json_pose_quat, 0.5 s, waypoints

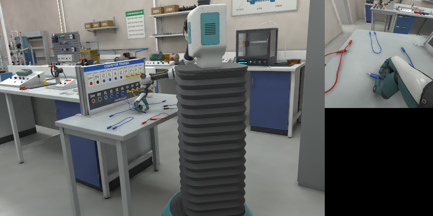R 343 -326 787, -27 41 -87, 84 54 0, 8, tips 17 31 107, 18 63 108, 7 44 74, -10 40 66, -21 39 59. Base. Camera 321 1454 1256, -6 -97 -25, -100 7 -6
{"arm": {"position": [0.343, -0.326, 0.787], "rotation": [0.222, -0.464, -0.849, -0.120], "gripper": 0.008, "thumb": [0.017, 0.031, 0.107], "index": [0.018, 0.063, 0.108], "middle": [0.007, 0.044, 0.074], "ring": [-0.010, 0.040, 0.066], "little": [-0.021, 0.039, 0.059]}, "base": [0.000, 0.000, 0.000]}

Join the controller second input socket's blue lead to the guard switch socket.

{"arm": {"position": [0.340, -0.323, 0.774], "rotation": [0.220, -0.462, -0.851, -0.118], "thumb": [0.018, 0.030, 0.107], "middle": [0.006, 0.043, 0.074], "ring": [-0.010, 0.041, 0.066]}}
